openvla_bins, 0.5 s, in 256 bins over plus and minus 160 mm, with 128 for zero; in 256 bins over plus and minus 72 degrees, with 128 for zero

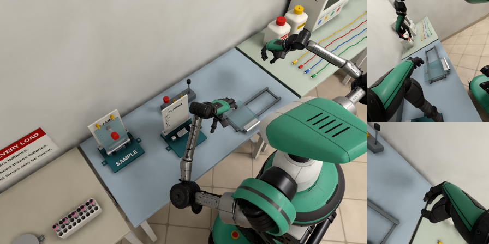R 419 -308 1362, 4 46 88, -71 -62 35, 19, tips 15 30 124, 24 64 125, 7 64 126, -10 40 66, -22 39 60. L 179 -10 1220, 18 51 84, -67 69 -27, 96, tips 15 31 111, 21 -125 111, 4 -125 112, -13 -126 109, -30 -122 88. Base. Camera 1201, -3 -53 -85

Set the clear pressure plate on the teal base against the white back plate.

128 128 128 128 128 128 52 128 128 128 128 128 128 128 128 128 128 128 128 128 128 128 153 122 131 128 122 147 255 128 128 128 128 128 128 128 128 128 128 128 128 128 128 128 128 128 128
